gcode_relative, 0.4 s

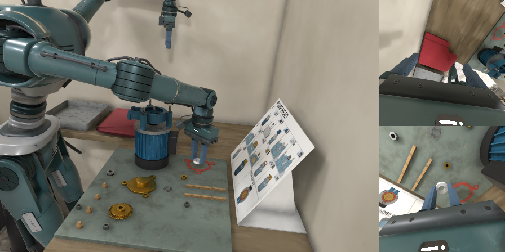R 544 -121 91, 0 -1 -100, -64 77 -1, 27. L 440 373 396, 0 0 -100, 0 -100 0, 110. Base. Camera 394 -969 553, 12 92 -38, 99 -10 8

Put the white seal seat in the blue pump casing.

T1 G91 G1 X-23.0 Y15.9 Z97.6 A0.0 B0.0 C0.0 S24.3
